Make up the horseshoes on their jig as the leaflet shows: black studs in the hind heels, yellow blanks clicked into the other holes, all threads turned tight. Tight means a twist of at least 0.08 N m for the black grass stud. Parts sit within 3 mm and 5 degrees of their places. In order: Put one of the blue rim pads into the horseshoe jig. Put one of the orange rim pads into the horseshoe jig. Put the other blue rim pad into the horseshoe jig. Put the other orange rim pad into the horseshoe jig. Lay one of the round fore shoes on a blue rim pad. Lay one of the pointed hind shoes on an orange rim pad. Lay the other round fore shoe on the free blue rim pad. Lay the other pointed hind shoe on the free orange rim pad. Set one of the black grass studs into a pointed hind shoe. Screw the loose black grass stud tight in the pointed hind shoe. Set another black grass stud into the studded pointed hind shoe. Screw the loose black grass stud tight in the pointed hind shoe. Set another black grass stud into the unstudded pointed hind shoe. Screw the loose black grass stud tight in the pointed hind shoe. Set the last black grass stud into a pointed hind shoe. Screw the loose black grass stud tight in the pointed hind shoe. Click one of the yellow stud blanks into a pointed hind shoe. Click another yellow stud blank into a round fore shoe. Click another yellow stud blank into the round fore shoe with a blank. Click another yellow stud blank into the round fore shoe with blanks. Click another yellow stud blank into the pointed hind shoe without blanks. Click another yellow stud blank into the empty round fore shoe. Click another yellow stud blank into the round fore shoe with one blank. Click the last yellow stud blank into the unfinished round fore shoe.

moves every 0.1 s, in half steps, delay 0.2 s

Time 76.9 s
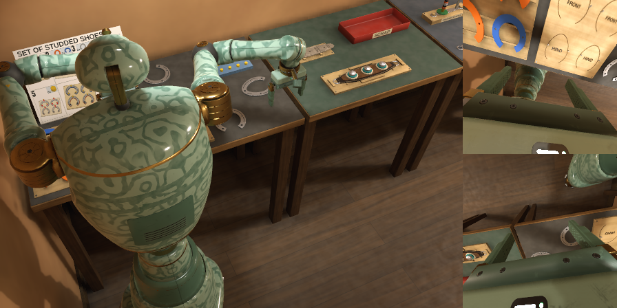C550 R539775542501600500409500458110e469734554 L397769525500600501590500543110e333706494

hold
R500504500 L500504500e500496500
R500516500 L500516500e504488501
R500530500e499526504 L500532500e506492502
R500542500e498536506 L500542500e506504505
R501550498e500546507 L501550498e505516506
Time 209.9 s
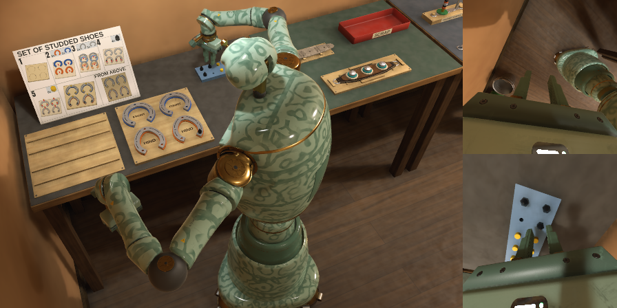C550 R467819650500600500420500560026e533747625 L411799425500600500571500571035e453746366

hold
R502504501500502500500
R500512503
R499522502
R500530500
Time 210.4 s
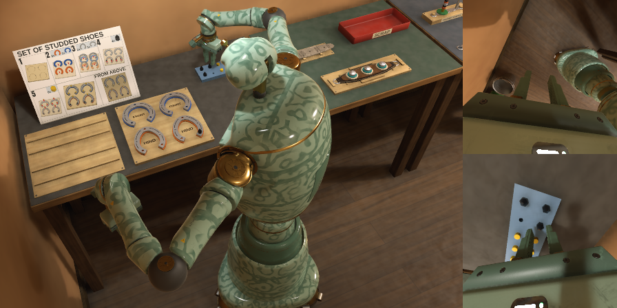C550 R467820650500600500420500561026e533747625 L411799425500600500571500571035e453746366

R501526498
R500514500
R500506500501500498500
hold
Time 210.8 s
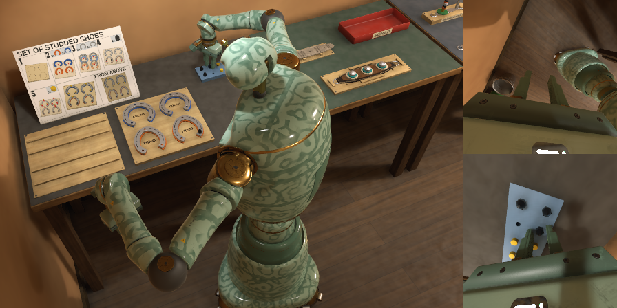C550 R467825650500600500421500561026e531749625 L411799425500600500571500571035e453746366

R500500500500500500500
hold
R502498501500500500483
hold
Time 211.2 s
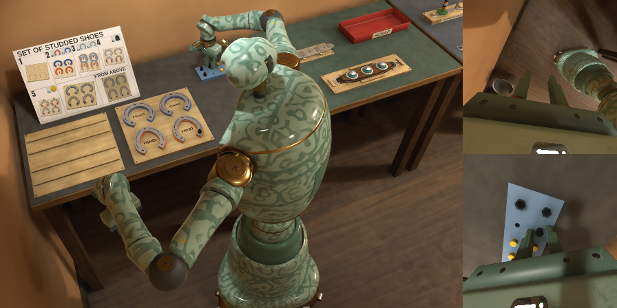C550 R467825650501600500421500561026e531749625 L411799425500600500571500571035e453746366

hold
hold
R501498498
R501490498500500500494
R500480497500498500500
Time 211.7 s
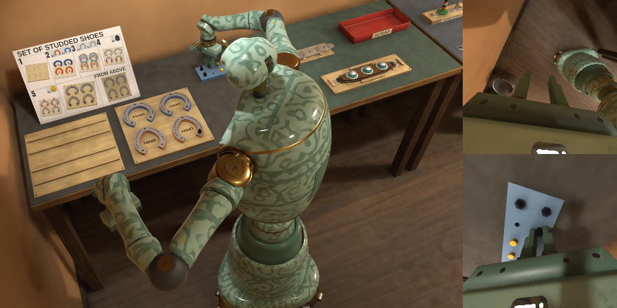C550 R467825650501600500421500561014e531749625 L411799425500600500571500571035e453746366

R496460485500492500500
R494444468500482500500
R487450438500462500500
R480468410498446499500
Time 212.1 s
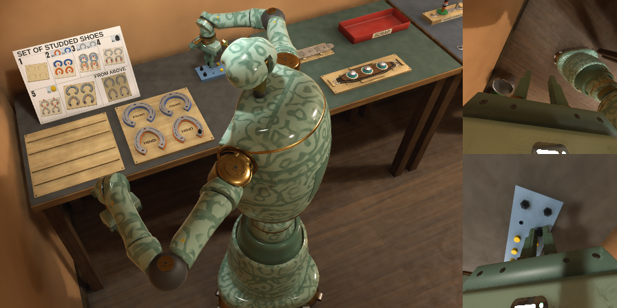C550 R466817647500600501417500555013e533747625 L411799425500600500571500571035e453746366

R475484394498436499500
R471494386498430499500
R472500381500428500500
R471502378500426500500
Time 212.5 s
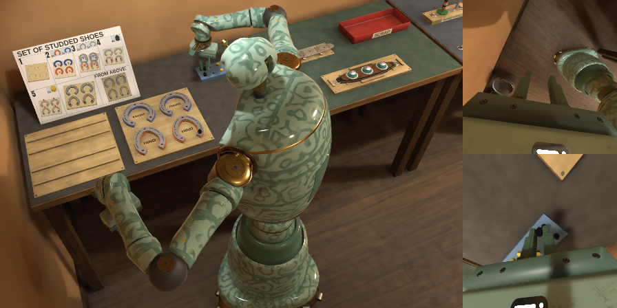C550 R460813622501600501400501506013e532745625 L411799425500600500571500571035e453746366

R471502378497426500500e451492495
R471500378497428500500e439488491
R473500380498428499500
R473500380498428499500
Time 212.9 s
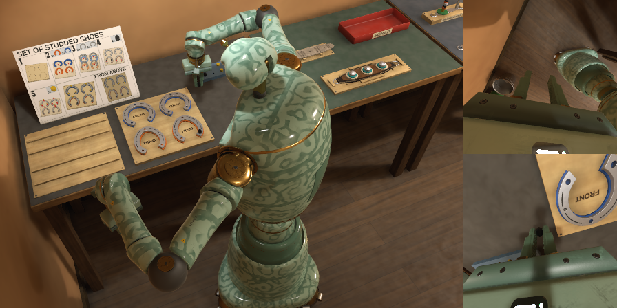C550 R455813596500600501412500453013e522743624 L411799425500600500571500571035e453746366

R472500381498426499500
R472500381500428500500
R473500380499428502500
R473500380497428500500
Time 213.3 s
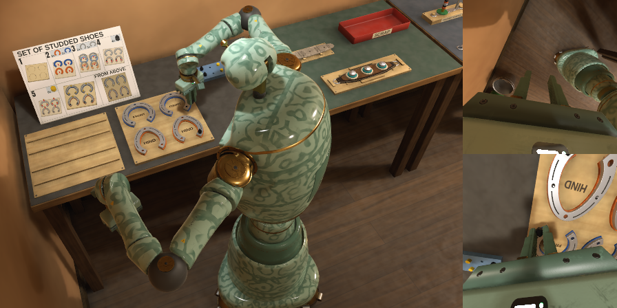C550 R450813574501600501444501417013e504741618 L411799425500600500571500571035e453746366

R473500382498430499500
R475500391500434500500
R481506413499448502500
R487512438497462500500
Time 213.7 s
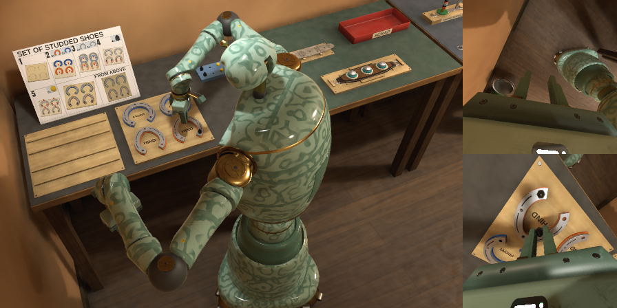C550 R444813546500600501498501400013e484740605 L411799424500600500571500571035e453746366

R492518467497480500500
R498518489500492500500
R498512499
R500506500
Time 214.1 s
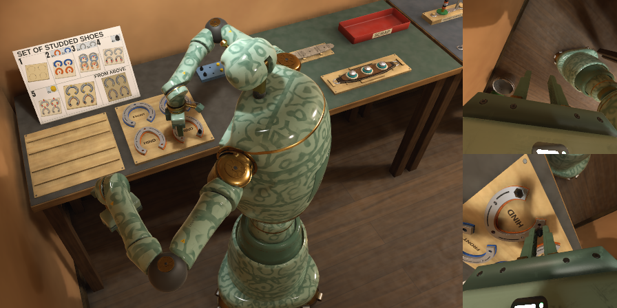C550 R442817540501600500512500401013e478742600 L411799425500600500571500571035e453746366

R500504500
R502504501
hold
hold
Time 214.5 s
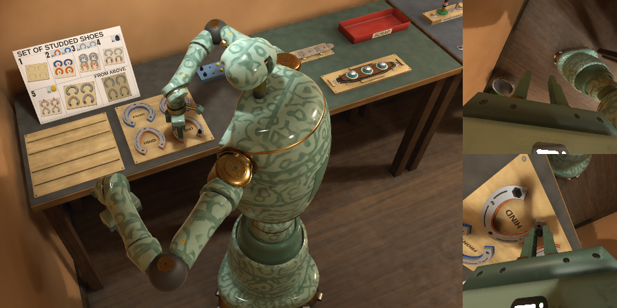C550 R442818540501600500512500401013e478742599 L411799425500600500571500571035e453746366

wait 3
R500504500
R502510501
R502510501
R502510501
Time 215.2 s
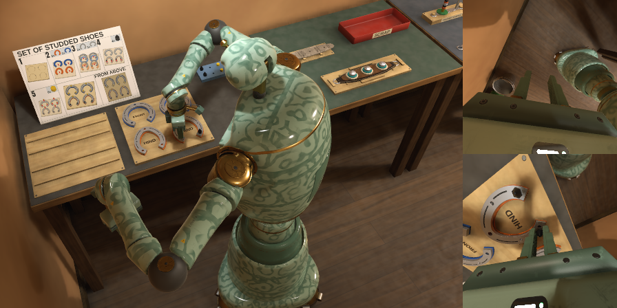C550 R442820540501600500512500401013e478743599 L411799425500600500571500571035e453746366

R501508498
R501506498499508502500
R500504500499548502500
R500502500500592500500
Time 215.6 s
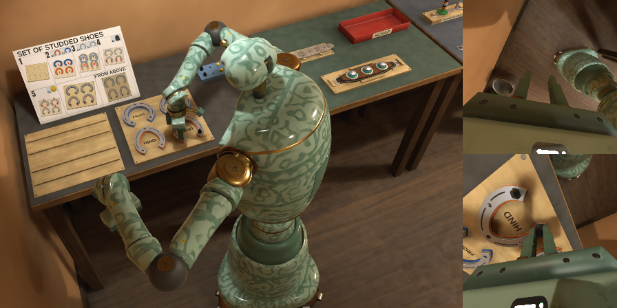C550 R442821540500600500509500400014e478744599 L411799425500600500571500571035e453746366

R500502500500612500500
R500502500497616500500
R500502500497616500500e511536508
R500500500498616499500
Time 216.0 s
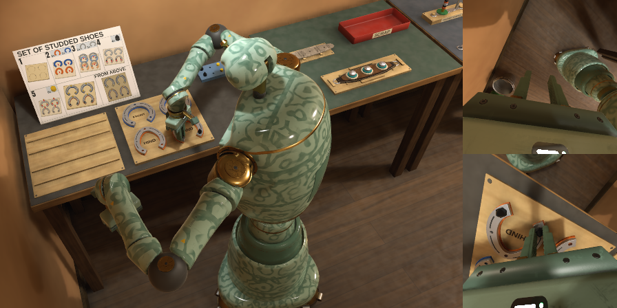C550 R442821540500600500439500421013e479749600 L411799425500600500571500571035e453746366

R500500500498616499500
R502500501499616502500e510540503
R503500500499616502500
R503500500497616500500
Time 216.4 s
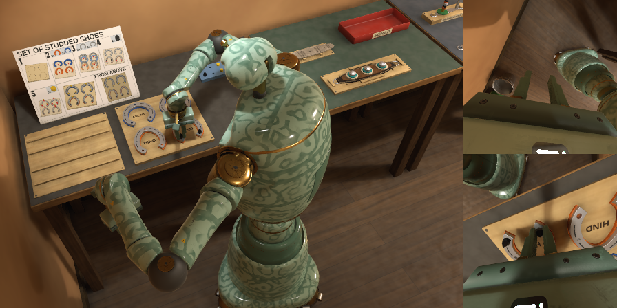C550 R442821540500600500400500496013e480757601 L411799425500600500571500571035e453746366

R500500500497614500500
R500502500498616499500
R500500500500616500500
R500500500500616500500e511540496
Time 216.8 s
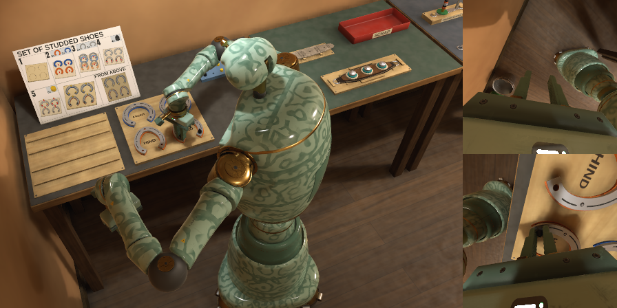C550 R442821540500600500441500580013e482764601 L411799424500600500571500571035e454746366

R502500501499614502500e508530496
R502500501500614500500e504510501
R502500501498616499500e500500500
R500500500498616499500e501504498
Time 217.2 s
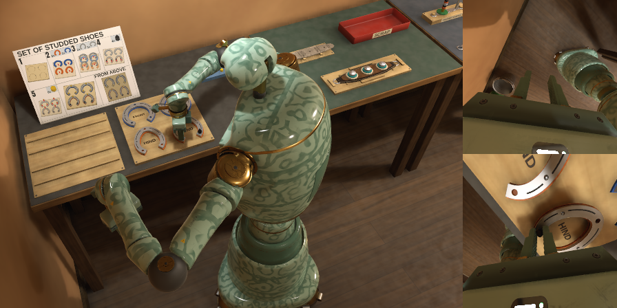C550 R442821540499600500522500597013e483770600 L411799424500600500571500571035e453746366

R500500500498614499500e501504498
R500500500500614500500e500500500
R502500501500616500500e499496502
R502500501498616499500e499496502
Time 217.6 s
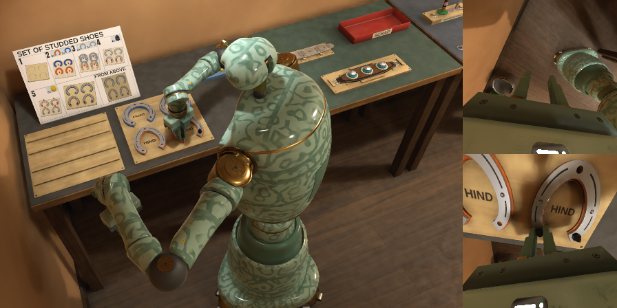C550 R442821540500600500583500556013e483770600 L411799425500600500571500571035e453746366

R502500501498616499500e500502500
R500500500500608500500e501504498
R500500500500566500500
R503500500499524502500
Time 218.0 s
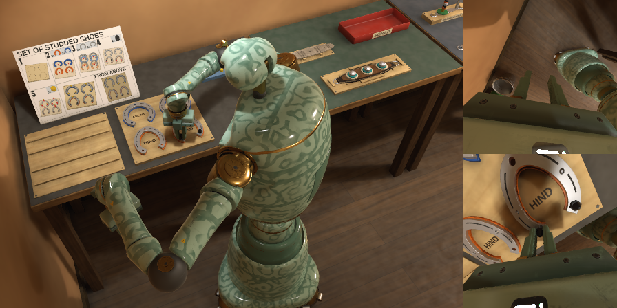C550 R442821540500600501595500468013e483770599 L411799425500600500571500571035e454746366

hold
hold
R500500500500498500510
hold
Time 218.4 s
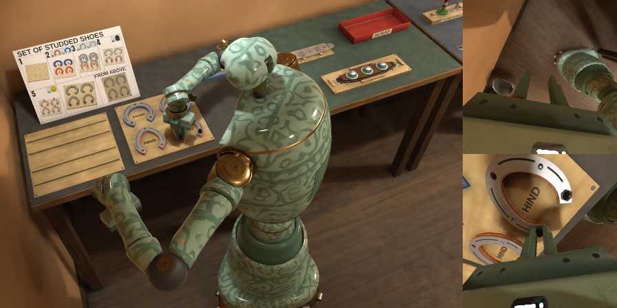C550 R443821540500600500593500464013e484771600 L411799425500600500571500571035e453746366

R500500500500500500500
hold
R501498498500492500500
R501498498500452500500
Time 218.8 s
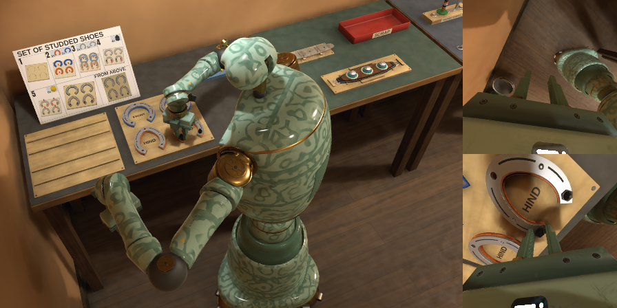C550 R442822540500600500594500465023e484771599 L411799425500600500571500571035e453746366

R500498500500408500500
R502498501500388500500
R502498501502384501500
R500498500502384501500
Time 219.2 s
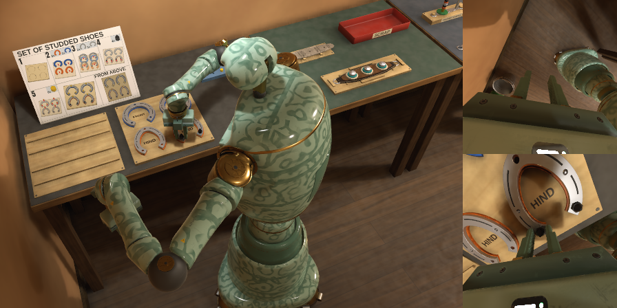C550 R442821540500600500598500520023e482765600 L411799425500600500571500571035e453746366

R500498500500384500500
R500498500500384500500
R500498500500384500500
R501498498500384500500
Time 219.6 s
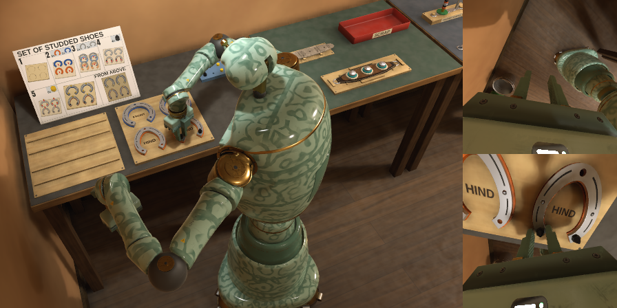C550 R442821540500600500548500588023e481757601 L411799425500600500571500571035e453746366

R501498498500384500500
R501498498502384501500
R500498500502384501500
R500498500500384500500
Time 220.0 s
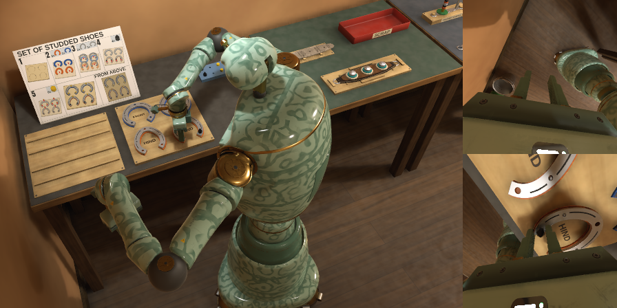C550 R442821540499600500453500588023e479750600 L411799425500600500571500571035e453746366

R500498500500384500500
R502500501500384500500
R503500500500384500500
R501498498500384500500
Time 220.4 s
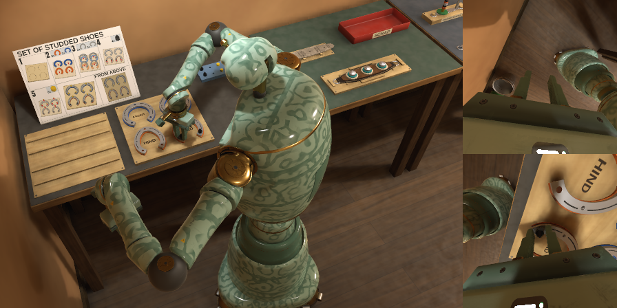C550 R442821540500600499402500521023e478744599 L411799425500600500571500571035e453746366

R500498500502384501500
R500498500502384501500
R502498501500382500500
R502498501500384500500
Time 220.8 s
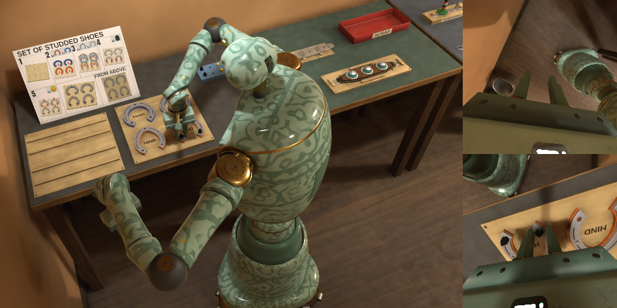C550 R442821540500600500415500447023e477738598 L411799425500600500571500571035e453746366

R500498500502384501500
R501498498503384500500
R500498500503392500500
R500500500500432500500
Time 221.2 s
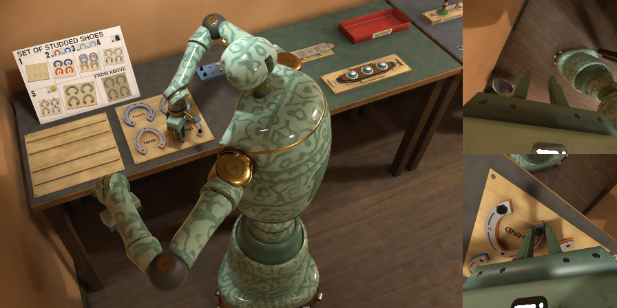C550 R443821540500600500486500401023e476733595 L411799425500600500571500571035e453746366

R502500501500476500500
R502500501500496500500
hold
R501498498
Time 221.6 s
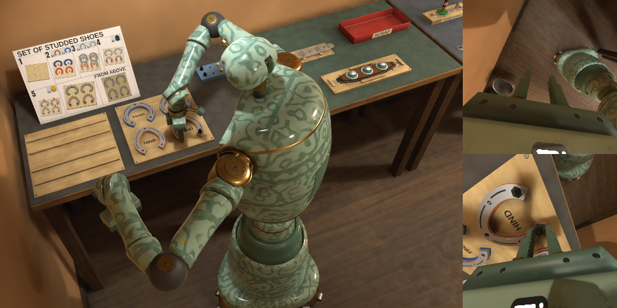C550 R442821540500600500516500401023e476732595 L411799425500600500571500571035e453746366

R501498498500502500485
hold
hold
hold
R500500500500508500500
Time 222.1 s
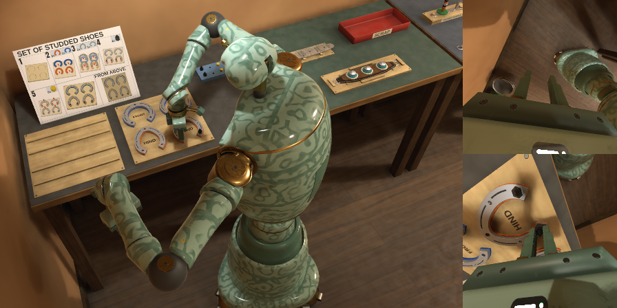C550 R442821540500600500516500401014e476732595 L411799425500600500571500571035e453746366

R500500500500548500494
R500500500500592500500
R500500500498612499500
R501500498497616500500
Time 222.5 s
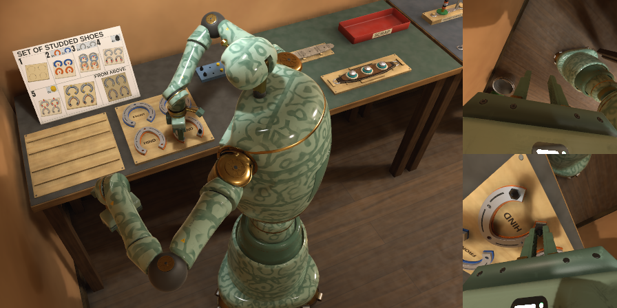C550 R442821540500600500481500402013e476733595 L411799425500600500571500571035e453746366

R503500500499616502500
R501500498500616500500
R501500498498616499500
R501500498497616500500
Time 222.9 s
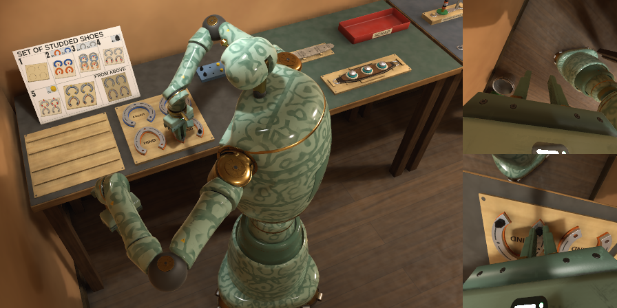C550 R442821540500600500413500451013e477738597 L411799425500600500571500571035e453746366

R501500498497616500500
R501500498497616500500
R500500500497618500500
R500500500497618500500
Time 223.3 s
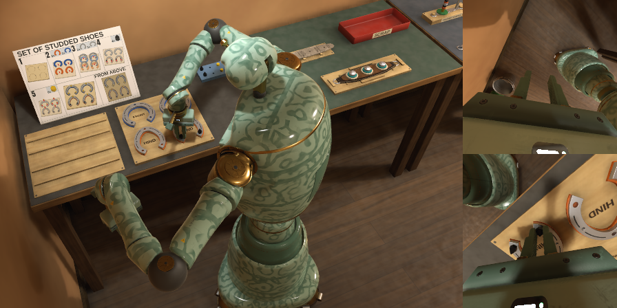C550 R443821540500600500403500525013e478743599 L411799425500600500571500571035e453746366

R500500500500616500500
R501500498500616500500
R501500498497616500500
R500500500497616500500
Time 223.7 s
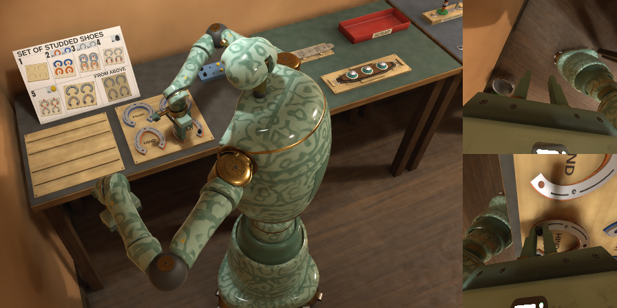C550 R442821540500600500457500590013e479750601 L411799425500600500571500571035e454746366

R500500500498616499500
R500500500498618499500
R503500500500618500500
R503500500500616500500
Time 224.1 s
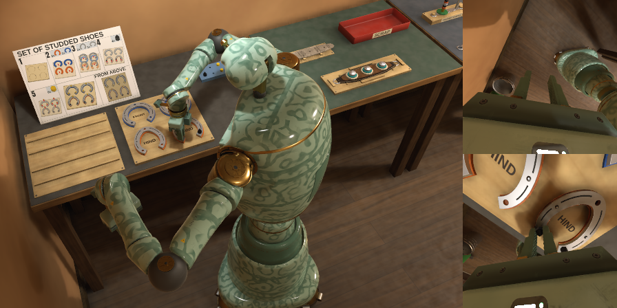C550 R442821540499600500542500591013e480757601 L411799425500600500571500571035e454746366

R502500501498616499500
R500500500498616499500
R500500500500616500500
R500500500499608502500
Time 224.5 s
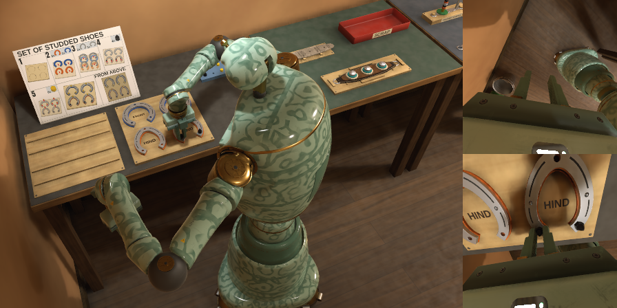C550 R442821540500600500599500516013e482764601 L411799424500600500571500571035e454746366

R502500501497568500500
R502500501498524499500
R502500501500504500500
hold
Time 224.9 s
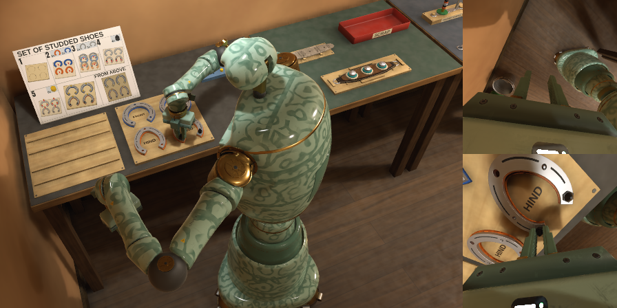C550 R442821540500600500593500464013e483769600 L411799424500600500571500571035e454746366

hold
R502500501500498500510
hold
hold
R501500498
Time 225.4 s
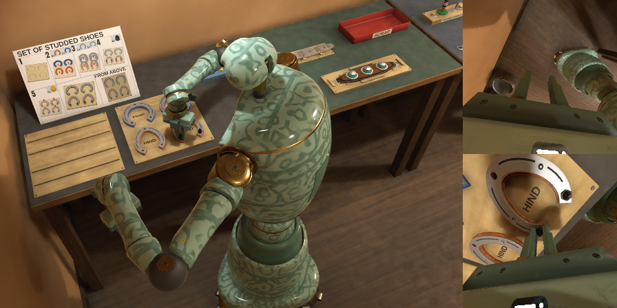C550 R443821540500600500593500465023e483769600 L411799425500600500571500571035e453746366

R501500498500492500500
R501498498500452500500
R500498500502408501500
R500498500502388501500
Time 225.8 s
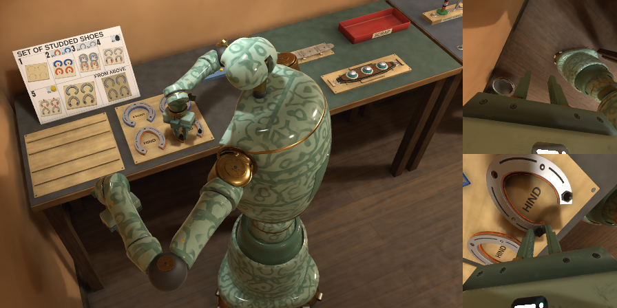C550 R443821540500600500598500479023e483767600 L411799425500600500571500571035e453746366

R500498500500384500500
R500500500500384500500
R500500500502384501500
R501498498502384501500
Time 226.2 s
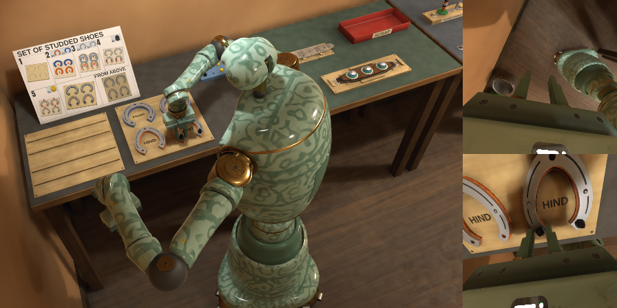C550 R442821540500600500580500560023e481760601 L411799425500600500571500571035e453746366

R501498498500384500500
R501498498500384500500
R500498500500384500500
R502498501502384501500
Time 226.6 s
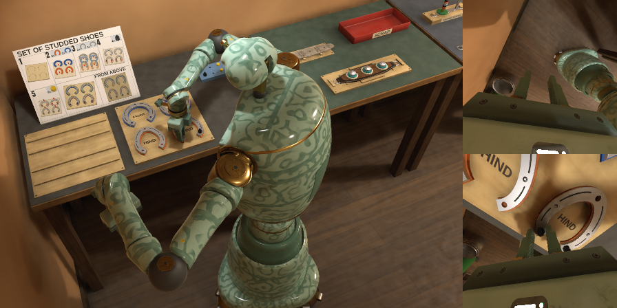C550 R442821540499600500505500600023e480752601 L411799425500600500571500571035e453746366

R502500501502384501500
R501500498500384500500
R500498500500384500500
R500498500500384500500
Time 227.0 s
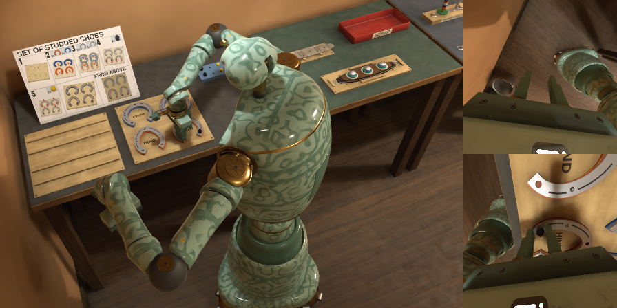C550 R442821540500600499427500568023e478746600 L411799425500600500571500571035e453746366

R500498500502384501500
R500500500502384501500
R503500500500384500500
R503498500500384500500
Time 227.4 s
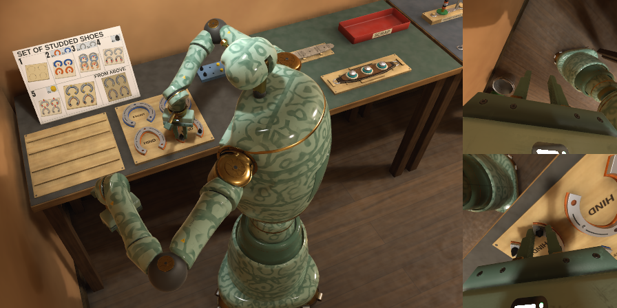C550 R442821540500600499403500478023e477740598 L411799425500600500571500571035e453746366

R500498500502382501500
R500500500502384501500
R500498500503384500500
R502498501503384500500
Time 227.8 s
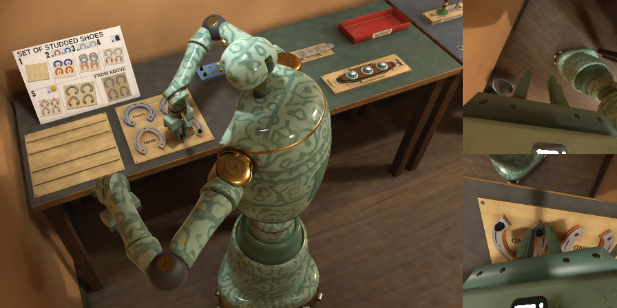C550 R442821540500600499445499417023e476735596 L411799425500600500571500571035e453746366

R501498498500392500500
R501500498500432500500
R502500501500476500500
R502500501500496500500
